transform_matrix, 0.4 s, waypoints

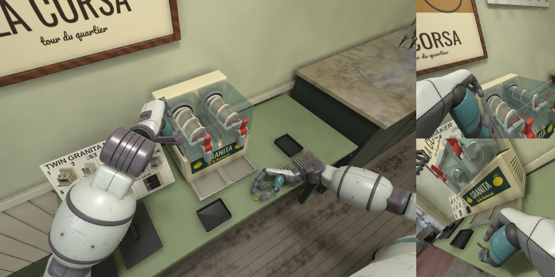R 508 -301 29, -24 90 -36, 97 23 -6, 12, tips 21 35 153, 24 81 155, 8 54 93. L 714 -45 407, 28 -45 -85, -89 20 -40, 28, tips 24 -24 133, 25 -92 135, 8 -54 92. Base. Camera 255 80 869, 58 -31 -75, -50 -86 -2
right matrix: -0.032 0.971 -0.237 0.508 0.361 0.232 0.903 -0.301 0.932 -0.056 -0.359 0.029; gripper: 0.012; thumb: 0.021 0.035 0.153; index: 0.024 0.081 0.155; middle: 0.008 0.054 0.093
left matrix: -0.356 -0.893 0.277 0.714 -0.867 0.204 -0.455 -0.045 0.349 -0.402 -0.847 0.407; gripper: 0.028; thumb: 0.024 -0.024 0.133; index: 0.025 -0.092 0.135; middle: 0.008 -0.054 0.092
base: 0.000 0.000 0.000

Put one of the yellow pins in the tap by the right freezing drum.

right matrix: -0.032 0.971 -0.236 0.505 0.362 0.231 0.903 -0.289 0.932 -0.056 -0.359 0.021; index: 0.023 0.081 0.155
left matrix: -0.356 -0.893 0.277 0.714 -0.867 0.204 -0.455 -0.046 0.350 -0.402 -0.846 0.407; gripper: 0.029; index: 0.025 -0.092 0.134
